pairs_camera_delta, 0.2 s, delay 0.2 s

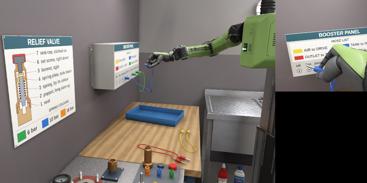R 68 -156 1455, -66 71 -24, -71 -51 48, 3, tips 16 35 123, 16 61 125, 7 45 62, -10 43 56. Base. Camera 599, 1 -98 -22

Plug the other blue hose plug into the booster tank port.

position x=-5 y=+25 z=+2 rotation rx=-10.1 ry=+15.0 rz=+0.7 grip=-3 thumb thumb_x=+2 thumb_y=+12 thumb_z=-4 index index_x=+1 index_y=-12 index_z=-4 middle middle_x=+0 middle_y=+0 middle_z=+0 ring ring_x=+0 ring_y=+0 ring_z=+0 | base forward=+0 left=+0 turn_left=+0.0
